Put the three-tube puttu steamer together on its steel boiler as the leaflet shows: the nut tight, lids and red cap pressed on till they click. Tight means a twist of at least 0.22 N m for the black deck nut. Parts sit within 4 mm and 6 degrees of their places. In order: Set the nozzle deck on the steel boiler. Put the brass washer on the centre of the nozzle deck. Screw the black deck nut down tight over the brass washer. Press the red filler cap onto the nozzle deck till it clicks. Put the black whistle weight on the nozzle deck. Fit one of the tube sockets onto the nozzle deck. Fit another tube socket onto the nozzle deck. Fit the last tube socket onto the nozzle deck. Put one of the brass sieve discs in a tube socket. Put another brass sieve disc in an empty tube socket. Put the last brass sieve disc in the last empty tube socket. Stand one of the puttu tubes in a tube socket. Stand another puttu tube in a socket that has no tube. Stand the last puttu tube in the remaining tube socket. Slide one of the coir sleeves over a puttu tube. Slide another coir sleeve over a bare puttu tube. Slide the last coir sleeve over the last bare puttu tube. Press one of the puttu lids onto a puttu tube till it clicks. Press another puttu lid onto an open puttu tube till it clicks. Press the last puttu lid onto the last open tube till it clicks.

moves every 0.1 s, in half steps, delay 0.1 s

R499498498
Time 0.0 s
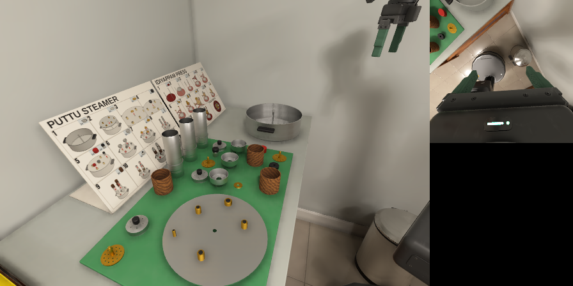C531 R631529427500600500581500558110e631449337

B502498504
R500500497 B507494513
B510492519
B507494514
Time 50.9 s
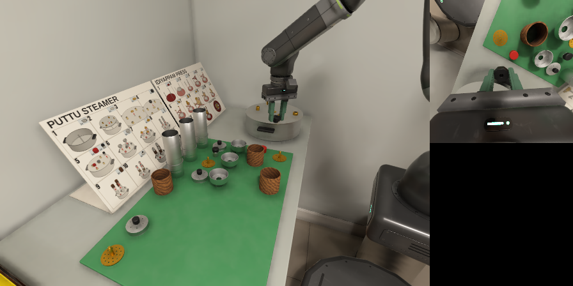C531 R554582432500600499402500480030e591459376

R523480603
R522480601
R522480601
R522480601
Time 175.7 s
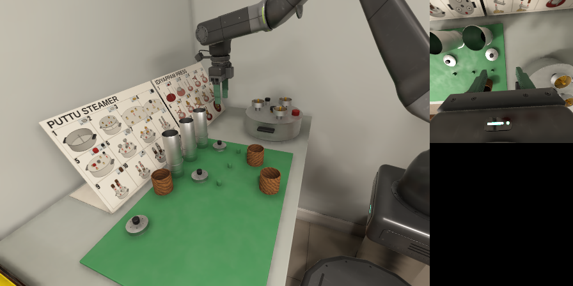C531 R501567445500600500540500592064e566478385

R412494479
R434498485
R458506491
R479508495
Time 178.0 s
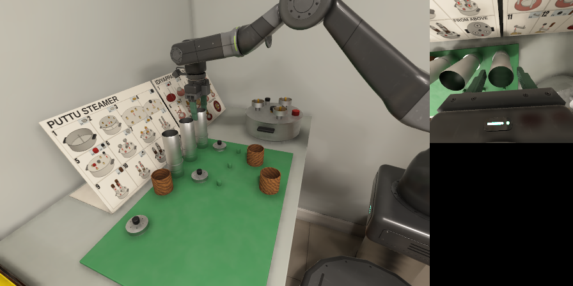C531 R482581441500600500540500592069e550493385

hold
hold
R504498499500500500460
R504498499500500500460
R502498499500500500460
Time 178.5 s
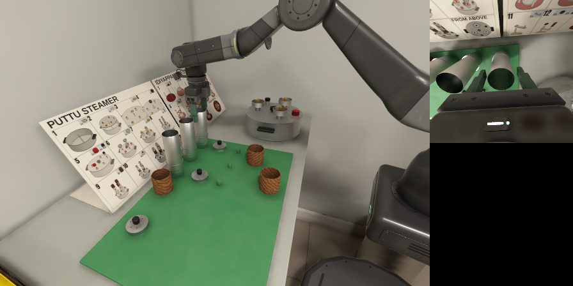C531 R482582441500600500540500592069e550494385

R502498499500500500460
R502498499500500500490
R502498499500500500490
R502498499500500500490
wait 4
R502476499
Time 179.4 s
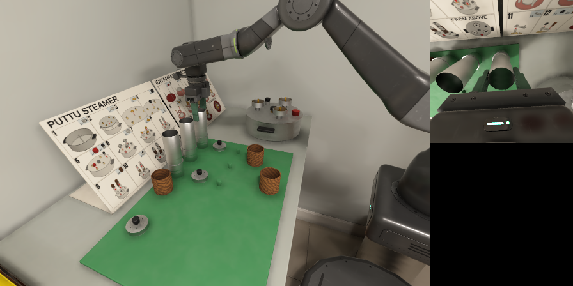C531 R482582441500600500540500592051e550494385

R502452499
R508424503
R517406506
R533402513501500502500
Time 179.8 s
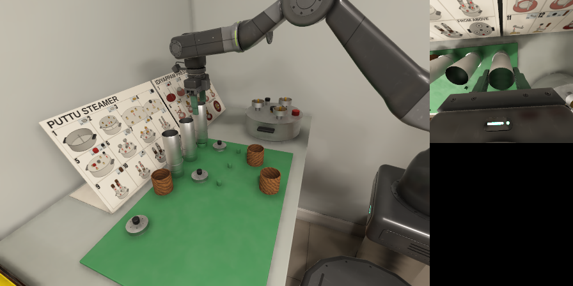C531 R482576441500600500540500592051e552491384

R549412521
R567430529501500502500
R581450537501500502500
R589468540501500502500
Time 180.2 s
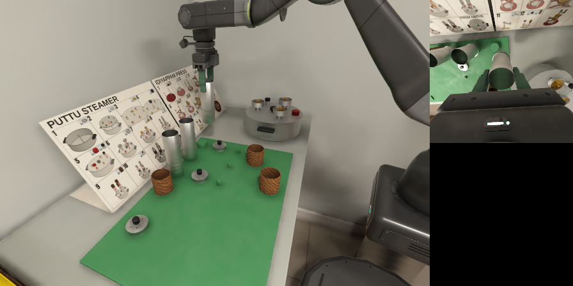C531 R490556445499600501540500592051e561481384

R593480541501500502500
R593486541501500502500
R596488542501500502500
R596490542501500504500
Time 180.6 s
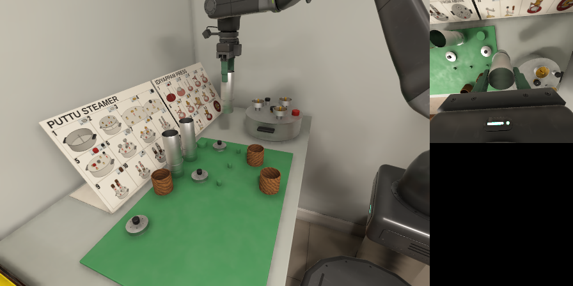C531 R512550455497600501539500592051e574472386

R594490543
R593488541503500501500
R593490541503500501500
R595488540
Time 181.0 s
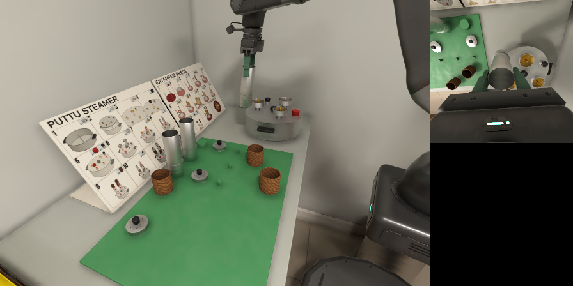C531 R533548465495600502539500592051e586467388

R593488541501500502500
R593488541501500504500
R593490541
R593490541503500501500
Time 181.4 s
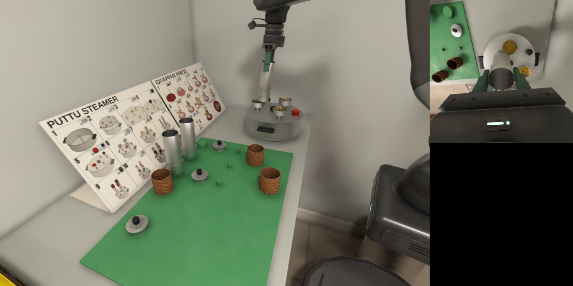C531 R554546474493600503539501592051e595464391

R591490541503500501500
R582490534501500502500
R569492527501500502500
R546498519
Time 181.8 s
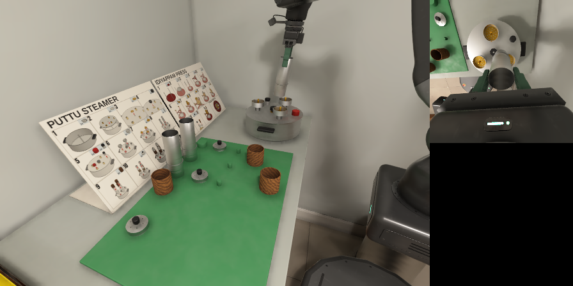C531 R574544484491600503539500592051e603463395

R527504509
R512504502
hold
hold
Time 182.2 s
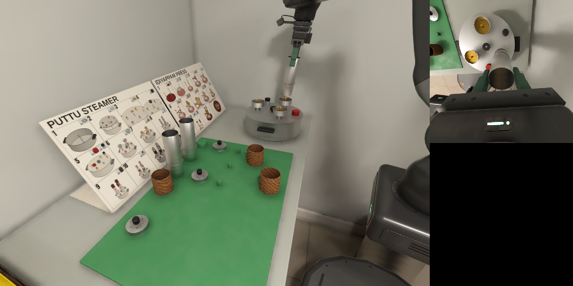C531 R581545487491600504539500592051e606464397

hold
hold
hold
R498496494
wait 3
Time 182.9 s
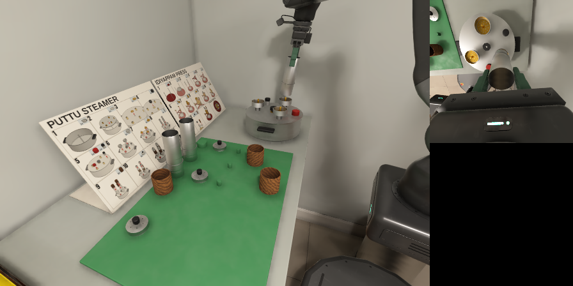C531 R581545487491600504539500592051e606464396

R503510497
R503524497503500501500
R501526497
R501518497
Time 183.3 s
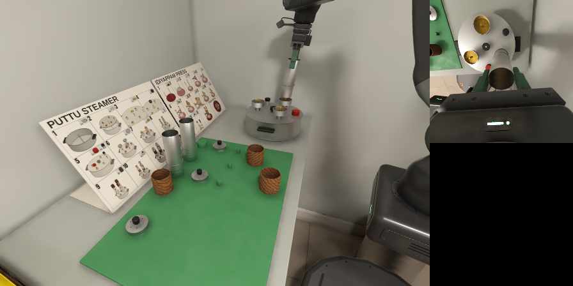C531 R581548487491599504539500592051e606464397

R505508496
R507502495
R500502496499502496500
R491504499496502491500
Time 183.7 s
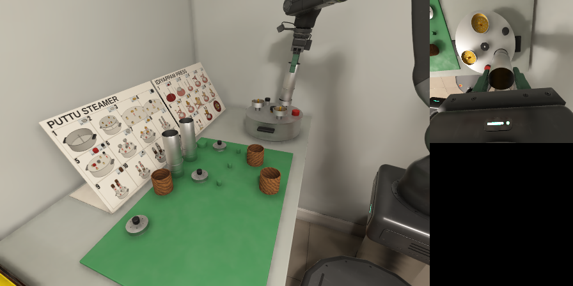C531 R582551486490599505539499592051e606464397

R484508504495500487500
R483510505495500487500
R490510502497500493500
R497510499
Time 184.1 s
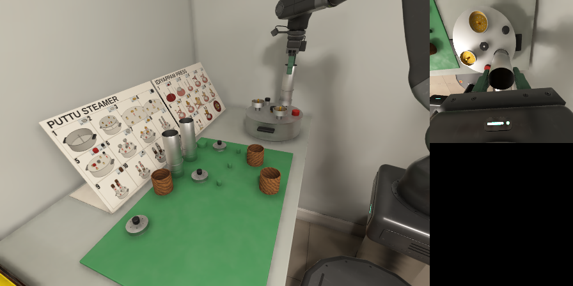C531 R579553488499600501540499592051e602468401

R501506497
R501504497
hold
hold
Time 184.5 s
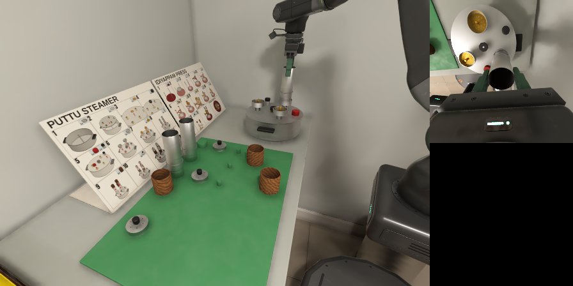C531 R578556488500600501540499592051e601469402

hold
R500498496500500500516
hold
hold
hold
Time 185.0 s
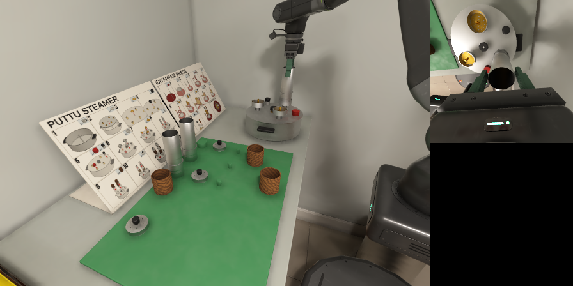C531 R578556488500600501540499592067e601469402

R501486497
R501466497
R499442496
R496420495
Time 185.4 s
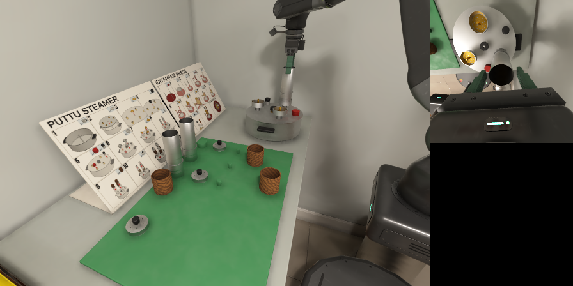C531 R578551488500600500540500592067e601468401

R487422488
R472442477
R450470466
R432496453
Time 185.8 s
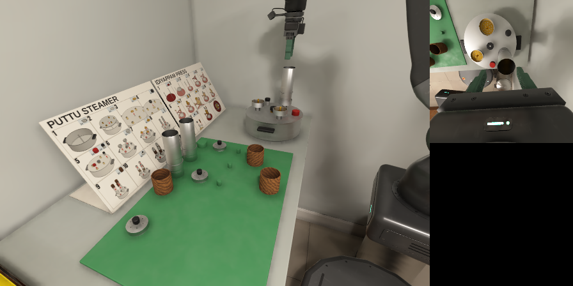C531 R575537485500600501540499592067e601465397

R422514445
R417520442
R417524442
R417524442
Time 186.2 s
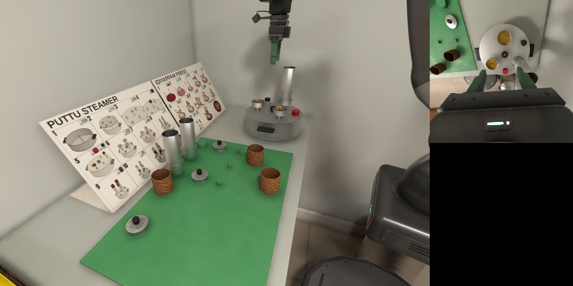C531 R556540473500600501540499592067e596464391

R418524444
R418524444
R418524444
R417524442
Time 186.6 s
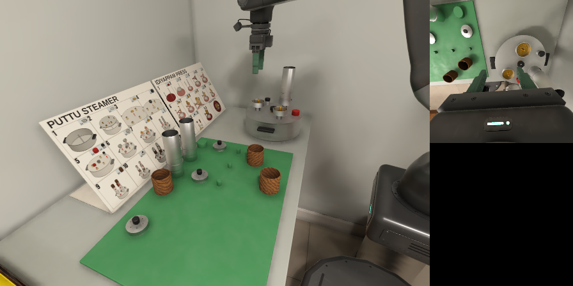C531 R537546461500600501540499592067e588464386

R417524442
R418524444
R419524446
R418524444498500501500
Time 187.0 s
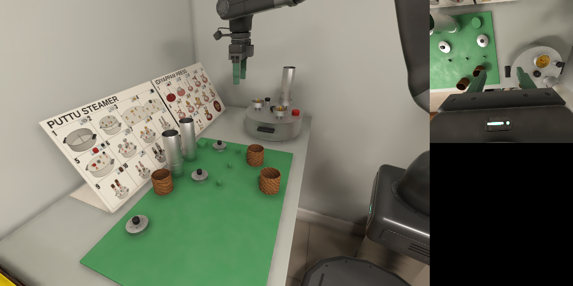C531 R521551450500600501540499592067e579467382

R418524444
R418526444
R418524444
R418524444
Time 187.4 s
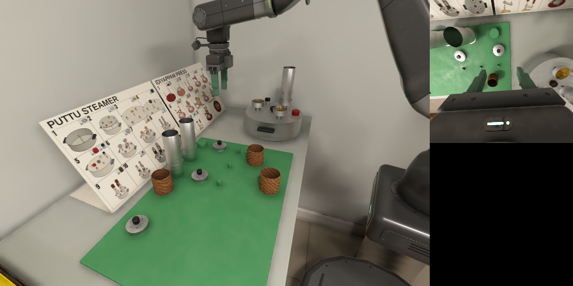C531 R502557438501600500540500592067e569472379

R421524445501500502503
R421524445
R424522448
R433520455
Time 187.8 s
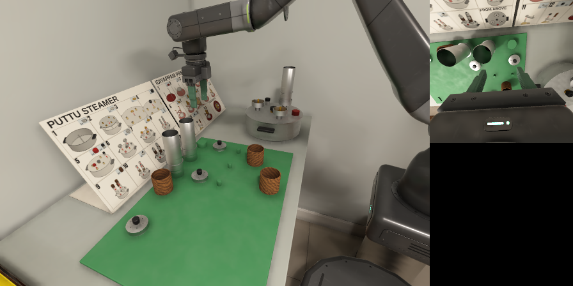C531 R484562426500600500540499592067e557480374

R450518466
R470516478
R486512491
R497504497
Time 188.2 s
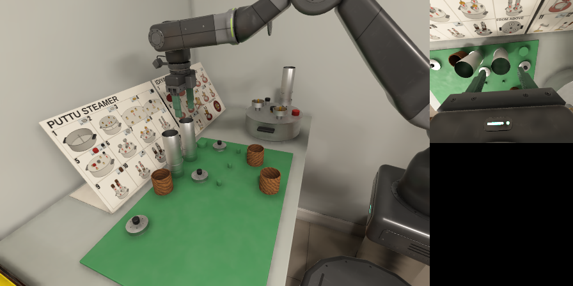C531 R471567418500600500540499592070e550487372

R502500499
hold
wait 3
R505498502
hold
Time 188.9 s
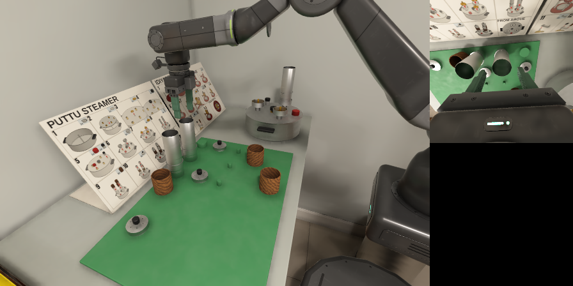C531 R471568418500600500540500592070e549488372

hold
hold
R504518499
R504538499
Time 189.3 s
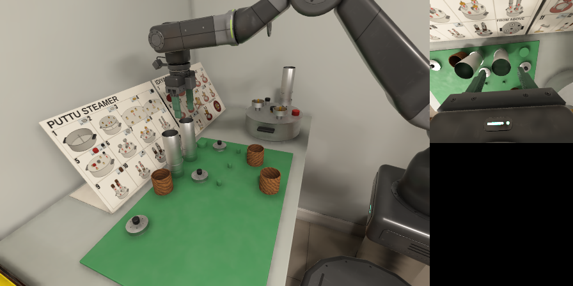C531 R471568418500600500540500592070e549487372

R504552499
R504554499
R502542499
R503526501
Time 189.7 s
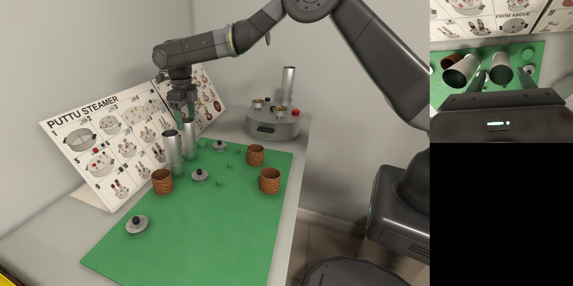C531 R472580418500600500540500592070e547490372

R503512501
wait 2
R504498499500500500460
R504498499500500500460
R502498499500500500460
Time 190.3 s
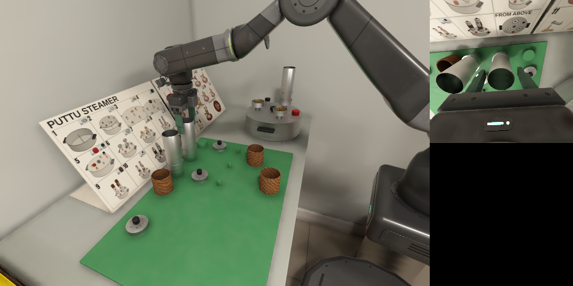C531 R472582418500600500540500592070e547491373

hold
R502498499500500500460
R502498499500500500490
R502498499500500500490
R503498501498500501490
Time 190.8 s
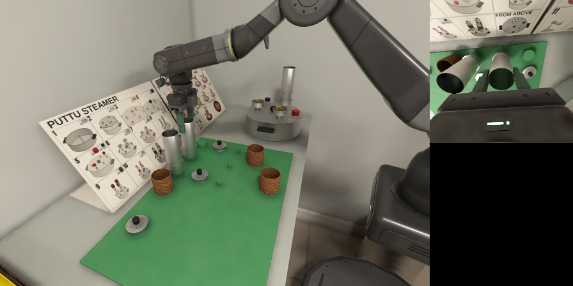C531 R472582418500600501540499592051e546491373

hold
hold
hold
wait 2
R502476499
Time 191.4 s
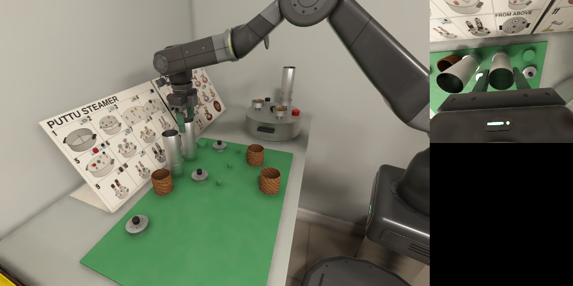C531 R472582418500600500540500592051e546492373

R504452500
R515436511
R530434522501500502500
R551444542
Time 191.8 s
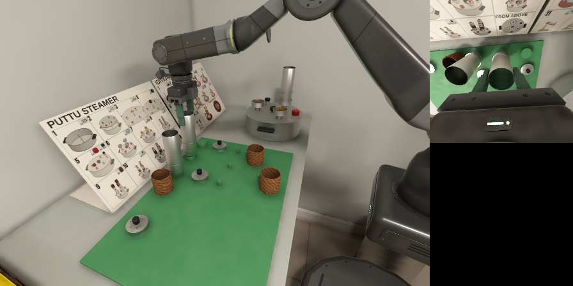C531 R473574419500600500540500592051e549488373

R569458557501500502500
R577466564501500502500
R580466567503500503500
R582466567
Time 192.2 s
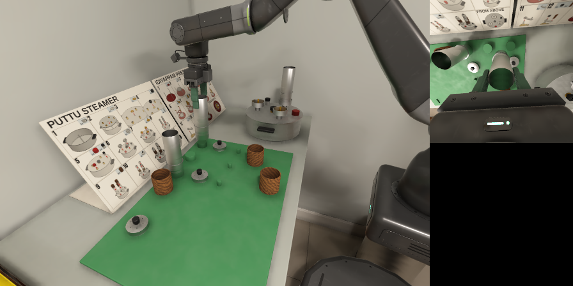C531 R486564430498600500540500592051e559480377

R579466566501500502500
R579468566501500504500
R579468566
R579466566501500502500
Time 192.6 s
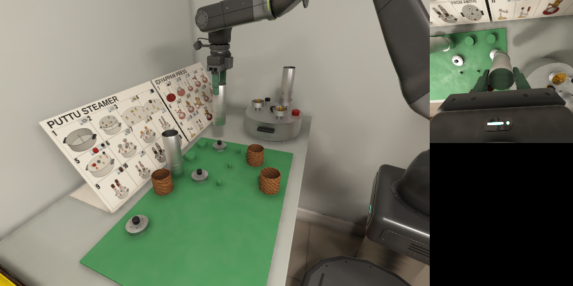C531 R501558443496600501540500592051e570473382

R579466566501500502500
R579466566503500503500
R579466566
R579466566501500502500
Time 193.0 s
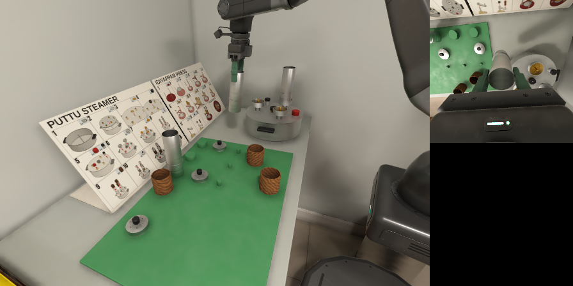C531 R521551460494600502540500592051e580469387

R579468564501500504500
R576470563
R573470560503500501500
R560482549
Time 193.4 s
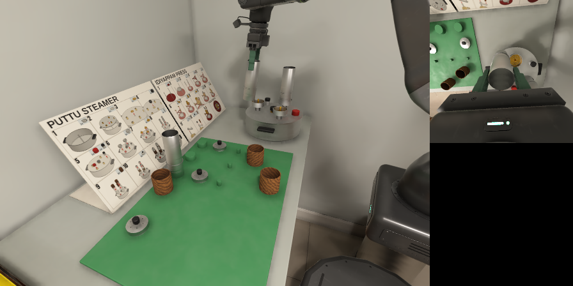C531 R538544475491600503539500592051e588468393

R546494536501500502500
R527510519
R511520506
R502516499
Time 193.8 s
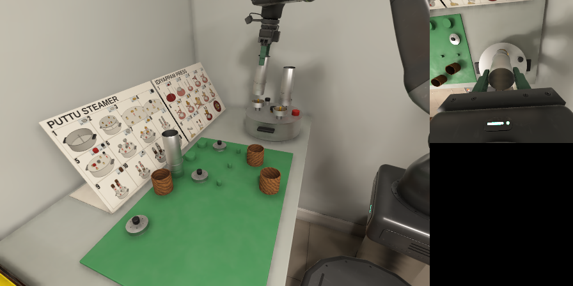C531 R548542484490599504539500592051e592469398

hold
hold
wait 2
R500496496
R500496494
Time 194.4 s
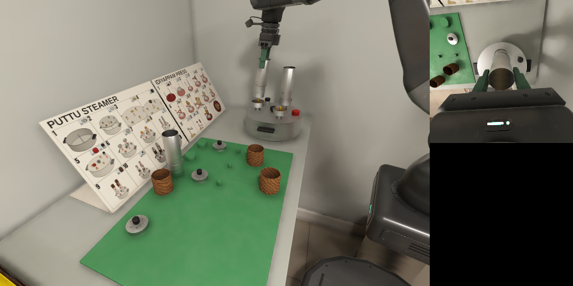C531 R549545484490599504539500592051e591470398

hold
hold
hold
R500510496
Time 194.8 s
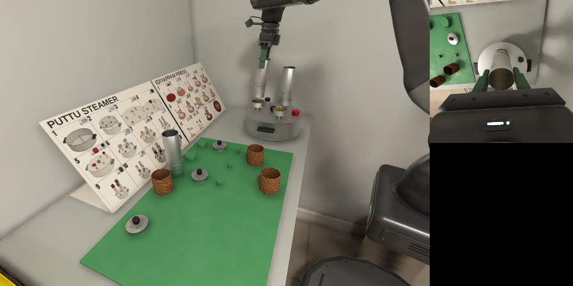C531 R549545484490599504539500592051e591470398

R499524496
R499526498502500499500
R502518499
R507508495
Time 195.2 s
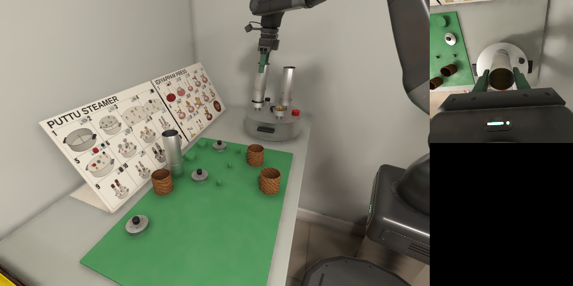C531 R549550484491599504539500592051e591470398

R507502495
R501502497499500496500
R492504501497500493500
R484508504496500489500
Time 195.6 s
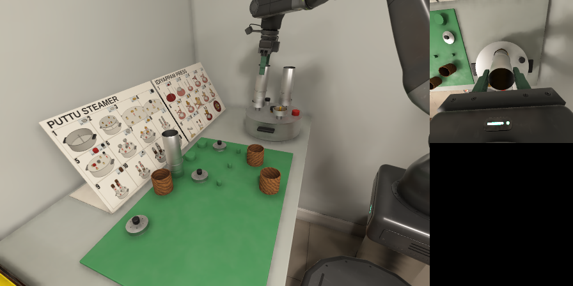C531 R549552484493600504539500592051e591471399

R484510504495500487500
R490510502496500491500
R497510497
R501508497
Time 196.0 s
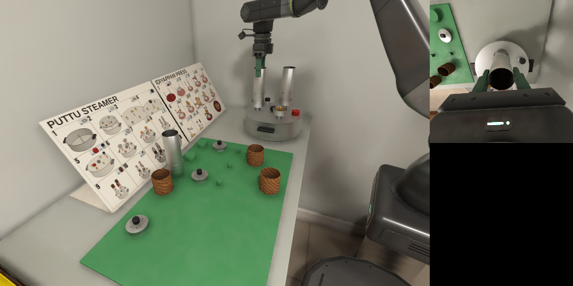C531 R546554485500600500539499592051e585476403

R501502497
R499500498
hold
hold
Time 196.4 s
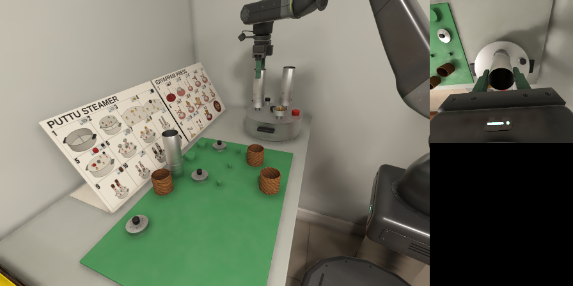C531 R546556485500600501539499592051e585476403

hold
R501498497500500500516
hold
hold
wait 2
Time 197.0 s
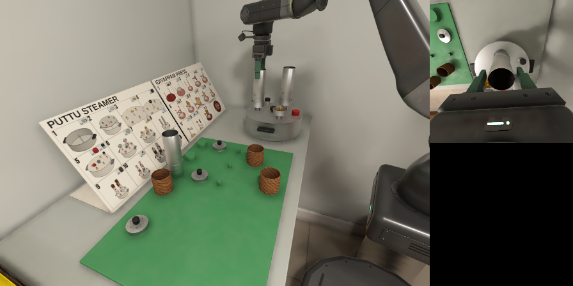C531 R546556485500600500539499592067e585476403

hold
R501486497
R501464497
R498438494
R496418491
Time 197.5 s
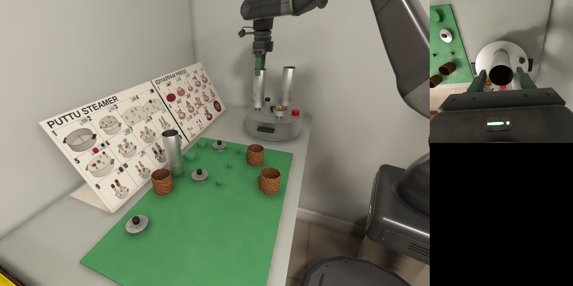C531 R546550485500600500539500592067e585476402

R486422482
R472446468
R454476449
R440502433
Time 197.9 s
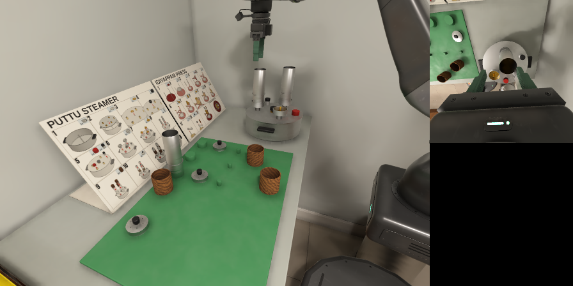C531 R541536480500600501539499592067e585473399

R431520424
R431524422
R431526422
R431526422
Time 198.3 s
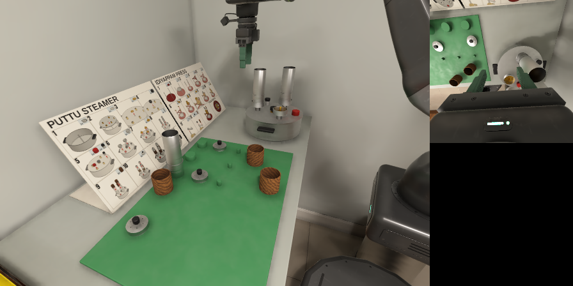C531 R526541464501600501539499592067e581470390

R429526423
R429526423
R431526422
R431526422
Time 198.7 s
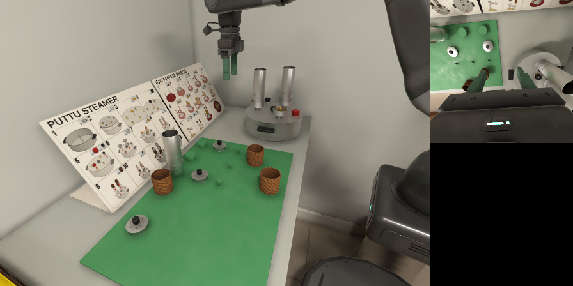C531 R510547447501600501539499592067e574470382

R431526422
R431528424
R430526425
R430526425
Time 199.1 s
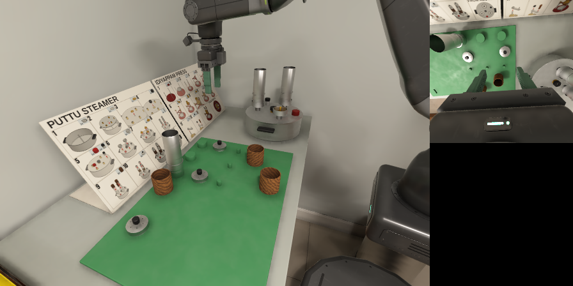C531 R496553432501600501539499592067e567472375

R431526424498500501503
R431526424
R431526424
R431528424
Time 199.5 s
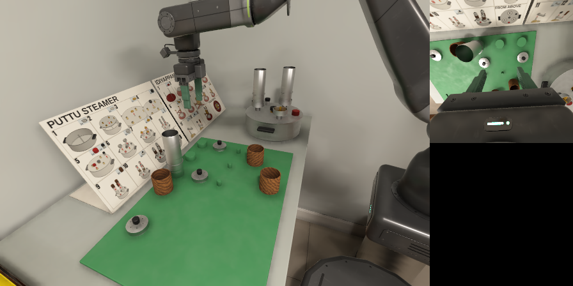C531 R478560413501600500540500592070e557478369

R435524427
R442522435
R457520450
R473518470
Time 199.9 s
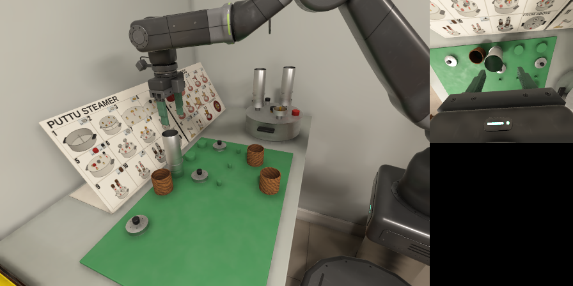C531 R464565398501600500539499592070e548486362

R488512485
R498506494
hold
hold
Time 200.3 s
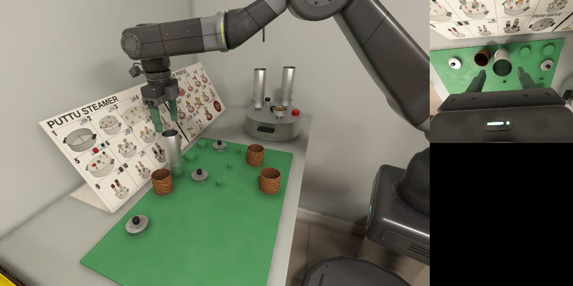C531 R461568394501600500540500592070e545489360

hold
hold
R503498503
R504498505
R506498504
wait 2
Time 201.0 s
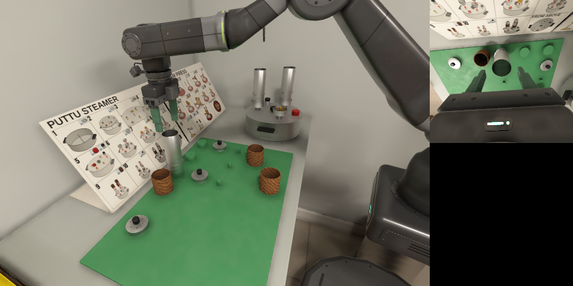C531 R461568395500600500539500592070e545489360

hold
R504516500
R506536500
R504550500
